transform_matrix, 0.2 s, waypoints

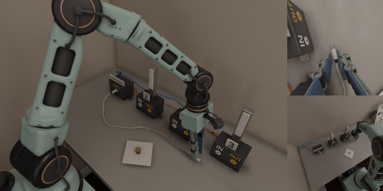R 424 -244 54, -2 -20 -98, -100 4 1, 18. Camera -37 -382 643, 60 51 -62, 65 -76 1
matrix: -0.036 -0.999 -0.016 0.424 -0.979 0.039 -0.201 -0.244 0.201 0.008 -0.979 0.054; gripper: 0.018

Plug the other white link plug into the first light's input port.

matrix: -0.038 -0.999 -0.008 0.424 -0.978 0.039 -0.203 -0.245 0.204 0.000 -0.979 0.048
